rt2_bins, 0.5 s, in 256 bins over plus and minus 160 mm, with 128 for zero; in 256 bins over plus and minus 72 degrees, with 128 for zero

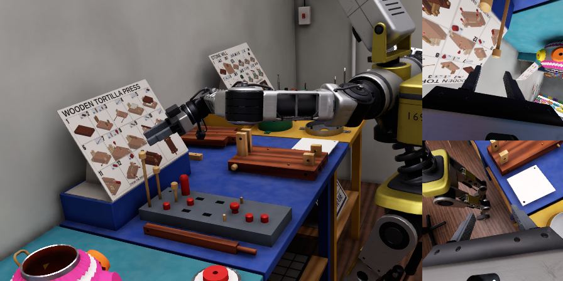R 241 -338 187, 0 65 -76, 100 0 0, 79. L 516 508 255, 48 79 -38, -86 50 -3, 51. Base. Camera -461 1233 643, 67 -67 -33, -72 -69 -9

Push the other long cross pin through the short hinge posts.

0 128 128 128 128 128 128 71 136 142 102 129 127 128 138 128 128 128
